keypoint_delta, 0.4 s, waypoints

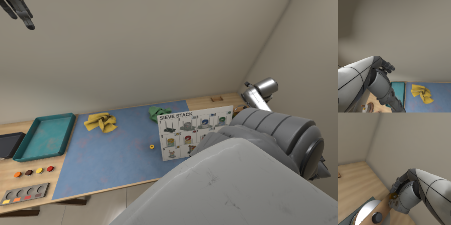R 545 600 533, -1 100 1, 86 0 50, 18, tips 16 34 133, 26 65 134, 7 71 136, -11 62 132. L -396 113 427, 0 100 0, 69 0 -73, 104, tips 9 10 133, 25 -112 135, 6 -113 135, -11 -113 131. Base. Head -43 52. Camera 782, 0 79 62, 100 0 0

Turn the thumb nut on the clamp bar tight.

R501500499514500513490500482t503529488i497486495m500486494r500500500 L501499498500500501500500501 B500500500
